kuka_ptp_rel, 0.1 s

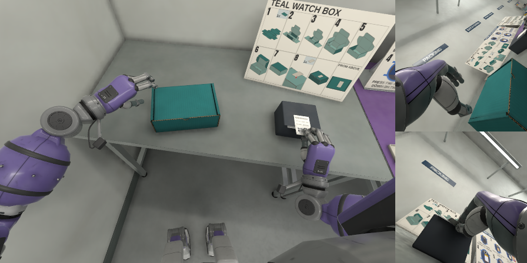R joints -3 61 -51 99 -94 -92 143, 324 -382 929, 92 -27 -27, 26 -8 96, 0, tips 15 41 123, 18 51 126, 4 52 125, -12 47 122. L joints 18 42 -17 112 96 -27 -71, 471 117 1010, 61 -43 -67, -27 68 -68, 56, tips 15 -11 125, 24 -82 125, 6 -82 125, -10 -40 66. Torso joints 511. Base. Head -6 60. Camera 102 -6 1389, 50 -5 -87, -10 -99 0

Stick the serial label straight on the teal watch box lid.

R: PTP_REL {A1 -0.10, A2 0.06, A3 -0.01, A4 0.25, A5 -0.03, A6 -0.10, A7 -0.18}
L: PTP_REL {A1 -0.07, A2 0.02, A3 0.06, A4 0.04, A5 0.08, A6 0.00, A7 -0.07}
L: GRIP(56.1)
